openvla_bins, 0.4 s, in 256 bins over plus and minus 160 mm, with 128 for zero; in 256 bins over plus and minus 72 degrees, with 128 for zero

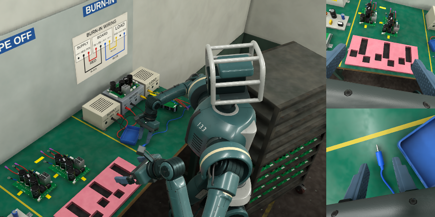R -99 159 1823, -24 89 40, -80 -41 44, 40. L -115 211 1219, -69 14 71, 59 -47 66, 110. Base. Camera 2116, 6 -78 -62

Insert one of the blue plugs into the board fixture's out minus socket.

128 130 129 128 127 128 82 128 128 128 128 128 128 255 128 128 128
